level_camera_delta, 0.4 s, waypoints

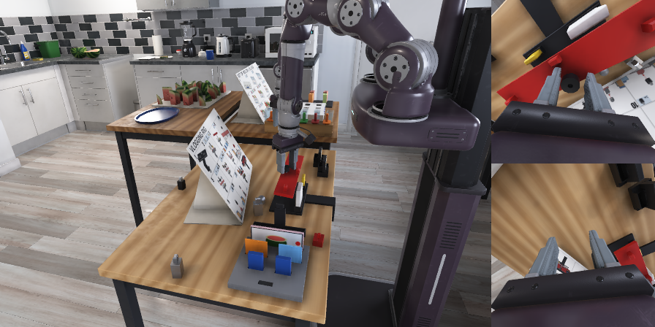R 138 426 1255, 0 100 -1, 77 0 -63, 52. L 124 480 963, -2 100 4, -84 1 -54, 40. Base. Camera 607, -2 43 90, 100 3 0

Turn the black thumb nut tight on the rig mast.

R500500501 L502501500499393502500 B500500500
